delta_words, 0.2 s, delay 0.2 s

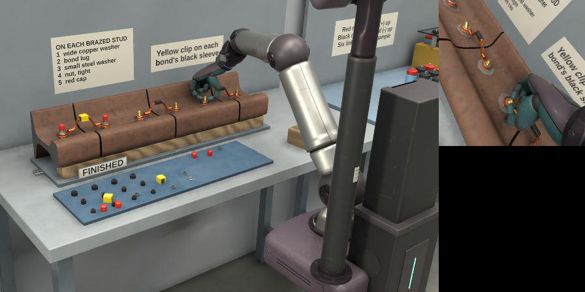R -22 640 1753, 0 100 0, -93 0 37, 7, tips 17 28 107, 19 56 109, 7 44 68, -10 41 60, -21 40 55. Base. Camera 1539, 2 41 91, 100 -4 0

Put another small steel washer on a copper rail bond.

R right 0 open 6t499495500i499505500m500500500r500500500l500500500 B500500500
